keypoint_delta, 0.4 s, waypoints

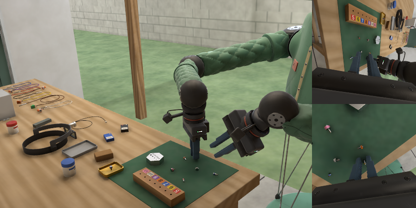R 91 551 959, 0 100 0, -19 0 98, 14. L 136 448 796, -60 68 41, -30 -68 67, 18. Camera 568, -2 36 93, 100 7 0

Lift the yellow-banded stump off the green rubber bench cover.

R501504500 L500500500
